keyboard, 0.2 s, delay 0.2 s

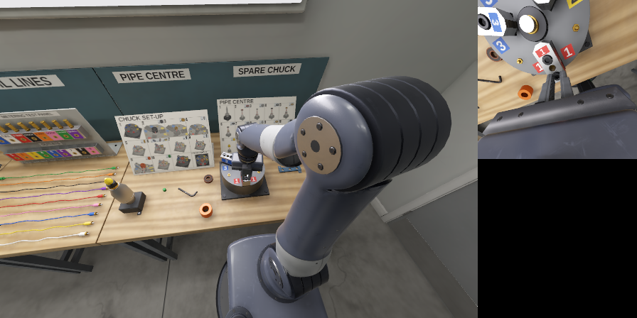R 31 548 363, 0 100 -1, 100 0 -7, 14. Base. Head -5 50. Camera 699, 0 77 64, 100 0 0

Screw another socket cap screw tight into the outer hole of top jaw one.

> e25 x14
